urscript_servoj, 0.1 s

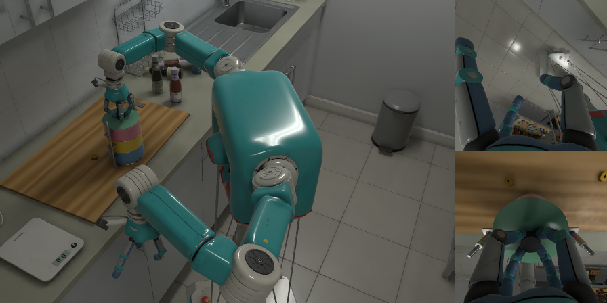R joints 69 76 -57 109 95 -94 -141, 430 -341 207, 0 0 -100, -99 -17 0, 26, tips 0 -20 123, 19 0 122, 0 19 123, -20 0 123. L joints 78 87 -52 119 -70 101 5, 363 344 299, 0 0 -100, 67 -74 0, 43, tips 0 28 123, 96 0 109, 0 -28 123, -96 0 108. Torso joints 523. Base. Camera 319 1006 1167, -16 -74 -66, -98 19 2
servoj([1.1986, 1.3233, -0.9956, 1.9054, 1.6629, -1.6426, -2.4616]) # right
rq_move(203) # right
set_thumb([0.000, -0.020, 0.123]) # right
set_index([0.019, 0.000, 0.122]) # right
set_middle([0.000, 0.019, 0.123]) # right
set_ring([-0.020, 0.000, 0.123]) # right
servoj([1.3543, 1.5160, -0.9145, 2.0741, -1.2165, 1.7630, 0.0890]) # left
rq_move(169) # left
set_thumb([0.000, 0.028, 0.123]) # left
set_index([0.096, 0.000, 0.109]) # left
set_middle([0.000, -0.028, 0.123]) # left
set_ring([-0.096, 0.000, 0.108]) # left
set_torso([0.523])
set_base([0.000, 0.000, 0.0000])

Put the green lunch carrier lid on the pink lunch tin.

servoj([1.1938, 1.3235, -0.9975, 1.9045, 1.6616, -1.6395, -2.4636]) # right
rq_move(197) # right
set_thumb([0.000, -0.022, 0.123]) # right
set_index([0.022, 0.000, 0.122]) # right
set_middle([0.000, 0.022, 0.123]) # right
set_ring([-0.022, 0.000, 0.123]) # right
servoj([1.3552, 1.5141, -0.9148, 2.0728, -1.2168, 1.7641, 0.0897]) # left
rq_move(168) # left
set_middle([0.000, -0.029, 0.123]) # left
set_ring([-0.096, 0.000, 0.109]) # left
set_base([0.000, 0.000, -0.0002])
